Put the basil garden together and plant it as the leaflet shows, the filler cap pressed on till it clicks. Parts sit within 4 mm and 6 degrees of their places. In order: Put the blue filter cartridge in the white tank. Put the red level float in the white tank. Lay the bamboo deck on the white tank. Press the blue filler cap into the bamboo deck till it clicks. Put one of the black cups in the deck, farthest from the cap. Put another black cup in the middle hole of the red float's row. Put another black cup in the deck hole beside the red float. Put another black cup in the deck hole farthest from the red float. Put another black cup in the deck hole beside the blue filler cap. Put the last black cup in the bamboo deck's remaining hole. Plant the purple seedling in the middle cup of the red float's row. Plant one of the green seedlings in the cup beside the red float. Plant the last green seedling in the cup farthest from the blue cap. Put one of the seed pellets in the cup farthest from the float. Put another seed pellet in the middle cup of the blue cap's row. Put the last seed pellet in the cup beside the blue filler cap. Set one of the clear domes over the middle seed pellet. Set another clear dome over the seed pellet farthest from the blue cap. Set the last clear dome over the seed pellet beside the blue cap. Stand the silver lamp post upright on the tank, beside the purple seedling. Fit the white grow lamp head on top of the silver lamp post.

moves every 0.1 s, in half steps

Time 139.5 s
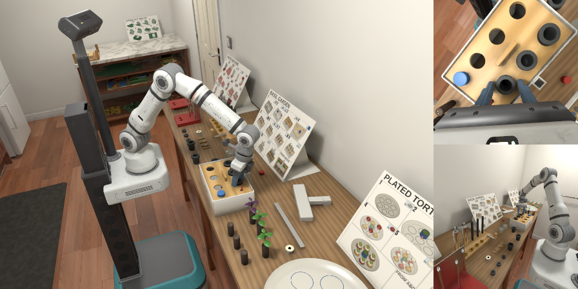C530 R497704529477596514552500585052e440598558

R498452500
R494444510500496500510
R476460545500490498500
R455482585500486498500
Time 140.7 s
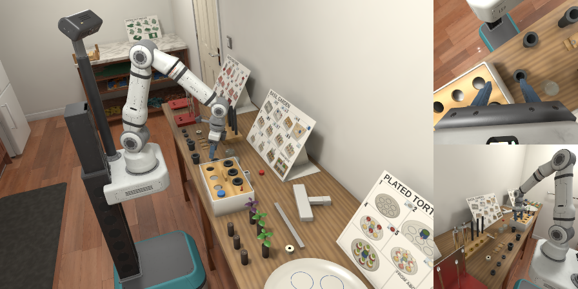C530 R471698578477597504518501598062e414580585

R445514604502474501500
R445514604502474501500
R445514604502476501500
R446514606500476502500
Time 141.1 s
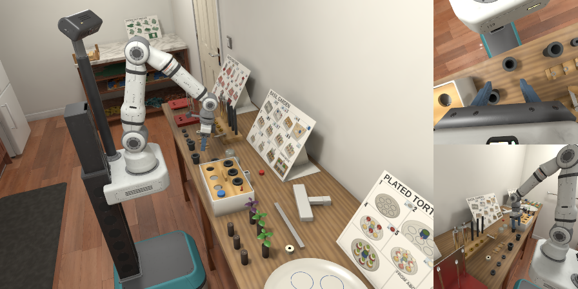C530 R458702601475597499498501600062e408578592

R446514606500478502500
R446514606502480501500
R447514602502482501500
R451514594502484501500
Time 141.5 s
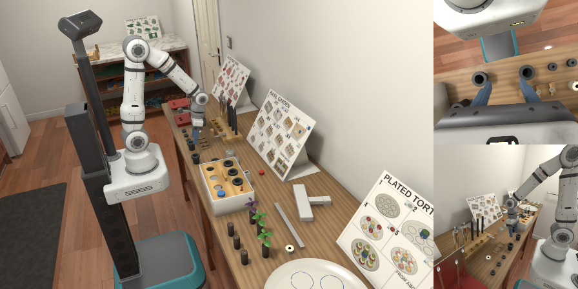C530 R446705623475597494482501598062e405578599

R464510573502490501500
R479506547502494501500
R489502523
hold
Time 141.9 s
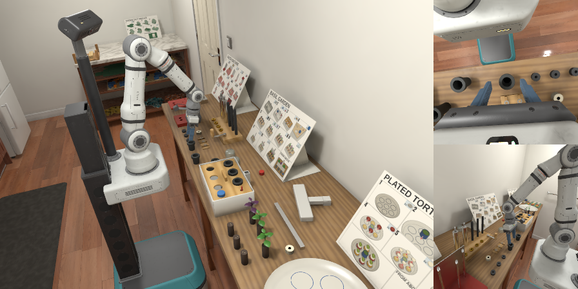C530 R440706634475597494476500597062e405578603

hold
hold
hold
R502514500
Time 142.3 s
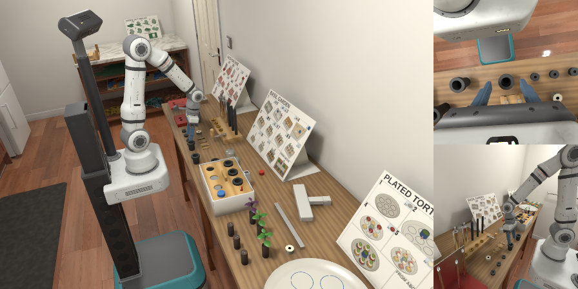C530 R440706634475597494477500597062e405578603

R502528500
R500538500
R498540500500500500488
R498530500
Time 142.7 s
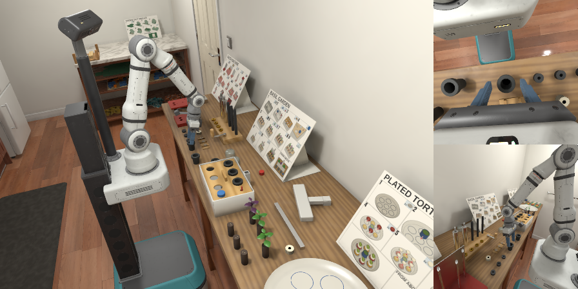C530 R440714634475597494477500597061e411580607

R500518500
hold
hold
hold
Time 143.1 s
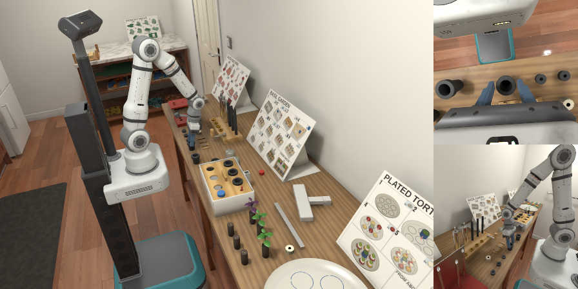C530 R440716634475597494477500597050e413581608

R502500500500500500460
R502500500500500500460
R500500500500500500460
R498500500500500500460
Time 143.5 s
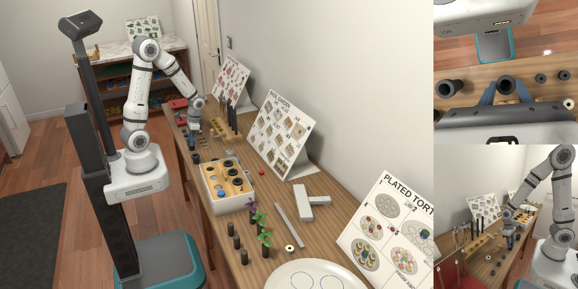C530 R440716634475597494477500597043e413581609

R500500500500500500490
R500500500500500500490
R500500500500500500490
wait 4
R500480500
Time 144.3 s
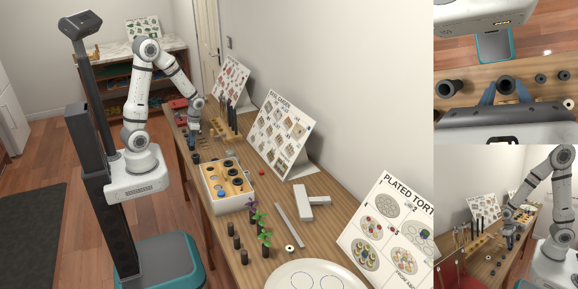C530 R440716634475597494477500597042e413581609

R501462498
R505456480
R515460459
R526462430
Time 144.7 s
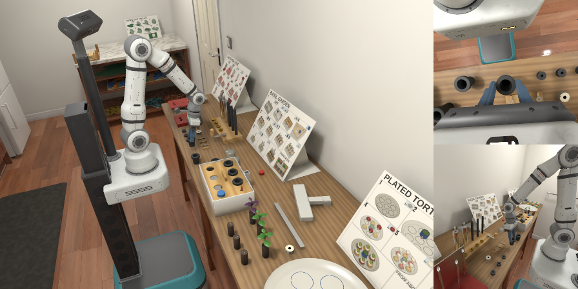C530 R443707628475597495477499597042e406578602

R534462405
R535464392
R537468392
R539470391
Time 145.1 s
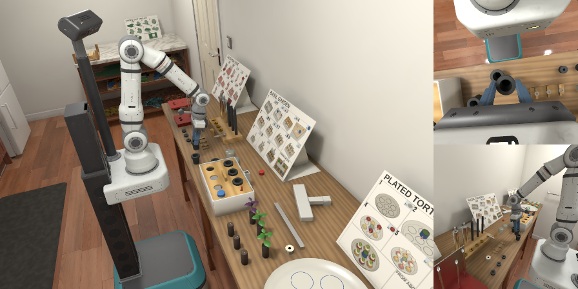C530 R451699605475597495477499597042e401577594

R539468391
R539468391
R539468391
R539468391
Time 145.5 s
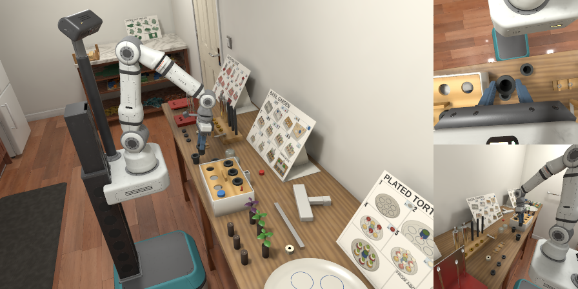C530 R460692582475597495477499597042e401577589

R539470391
R538480394
R536490403
R526506430
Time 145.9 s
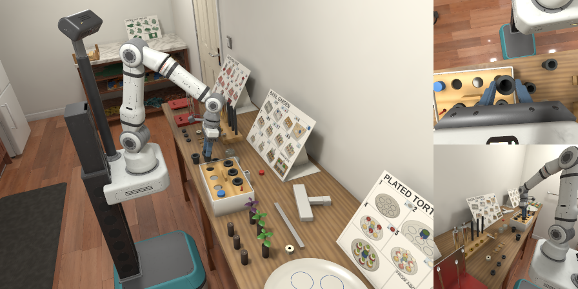C530 R467688560475597495477499597042e407578583

R515518461
R507516486
R503506495498500500500
hold
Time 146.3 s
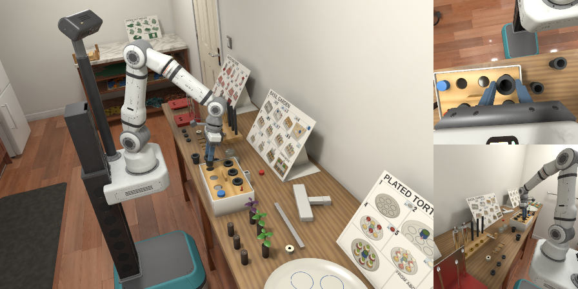C530 R469691557475597494477500597042e411579581

hold
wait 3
R500510500
R500520500
R500522500
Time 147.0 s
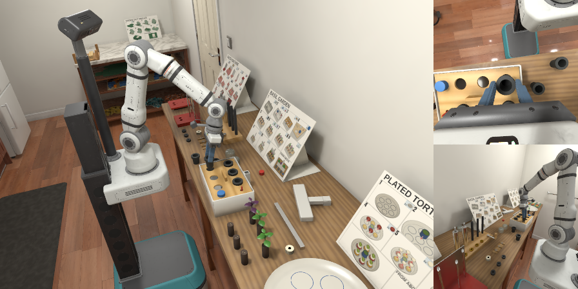C530 R469693557475597494477500597042e412579581

R500520500
R500516500
R500510500
hold
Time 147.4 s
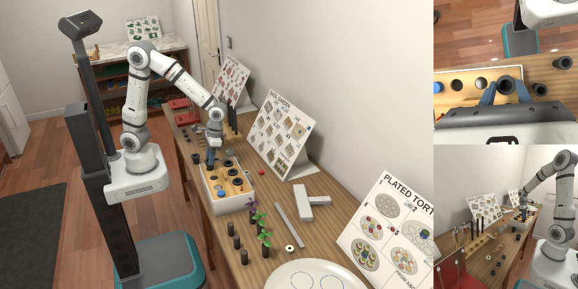C530 R469697557475597494477500597042e414580580

hold
hold
R500512500
R500526500
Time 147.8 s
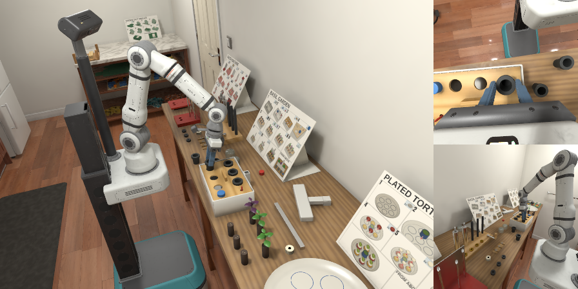C530 R469698557475597494477500597042e415580580

R500534500
R500532500
R500522500
R500512500500500500510
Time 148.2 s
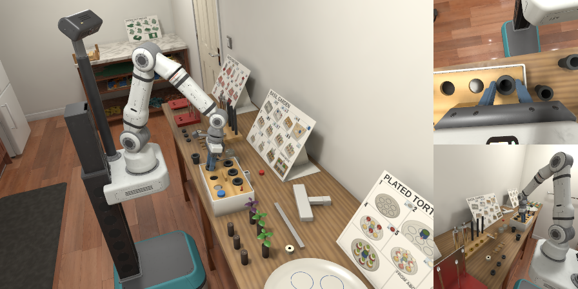C530 R469704557474597494477500597042e419582579

hold
R500502500
hold
R500500500
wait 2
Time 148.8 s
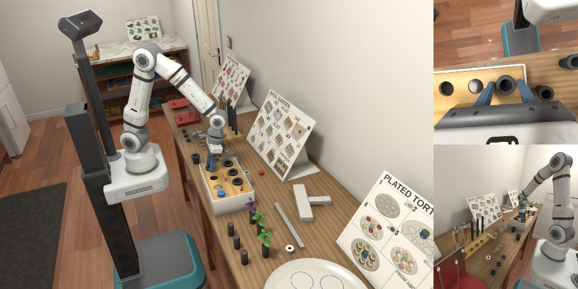C530 R469705557474596494477500597052e420582579

R500484500
R500468500
R498456500500500498500
R501454506499502496510
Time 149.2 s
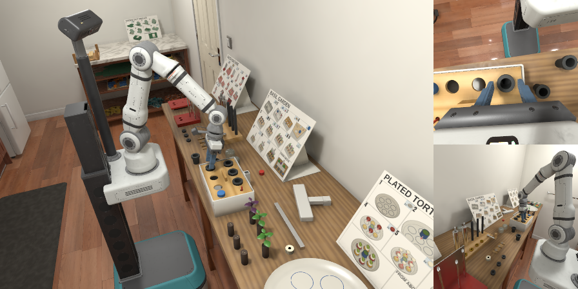C530 R469699557475597494477500597052e416581580

R507468537500510490500
R513490571502518483500
R516512591502522477500
R517526593504524474500
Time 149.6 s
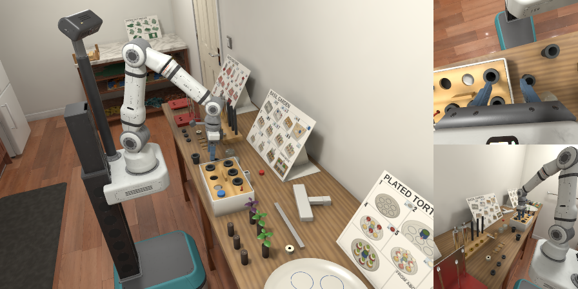C530 R471696570486599496488502599062e408578585

R517540586504522476500
R514546575503520481500
R510544549503512489500
R504534524
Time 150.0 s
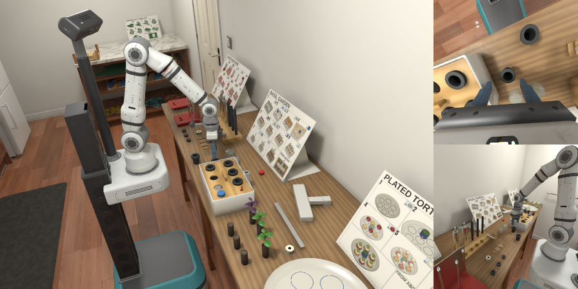C530 R474705585499600499502501600062e410578588

R501518506501502498500
R500506502
hold
hold
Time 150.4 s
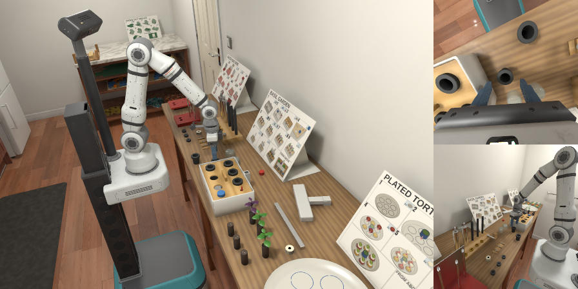C530 R474707586500600500503500600062e412579588

hold
R500514498
R500528498
R500538500
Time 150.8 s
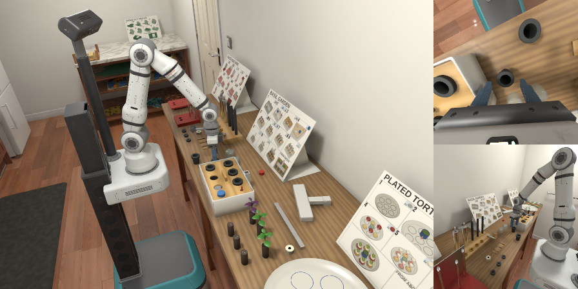C530 R474711586500600500503500600062e414580588

R498542500502500500488
R500532500
R500516500500500500500
R500506500
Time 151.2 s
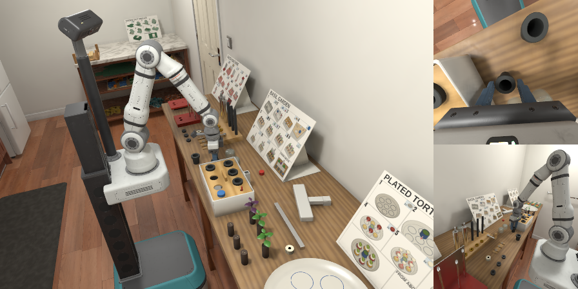C530 R474717586500600500503500600050e420582588

hold
hold
R500498500500500500460
R500498500500500500460
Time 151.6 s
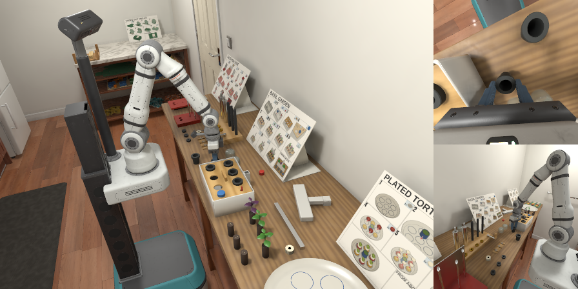C530 R474717586500600500503500600042e420582588

R500500500500500500460
R500500500500500500490
R498500500500500500490
R500500500500500500490
R500500500
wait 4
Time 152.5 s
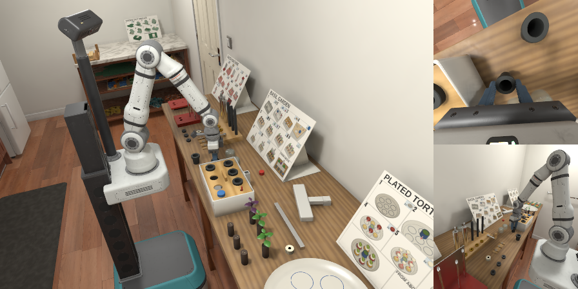C530 R474717586500600500503500600042e420582588

R500482500
R500462500
R498446500
R500436498
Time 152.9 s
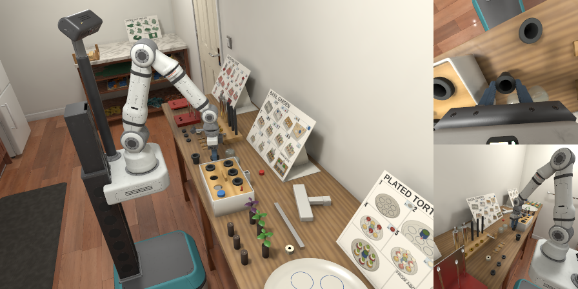C530 R474710586500600500503500600042e414580588

R501416496500504500500
R501400485500508500500
R501412452500516500500
R504436417500522502500
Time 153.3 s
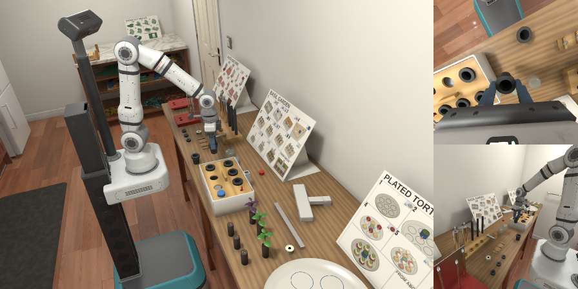C530 R474691582501600500509500600042e399576588

R507464395500526502500
R505484387498526500500
R504494384498528500500
R506498381498530500500
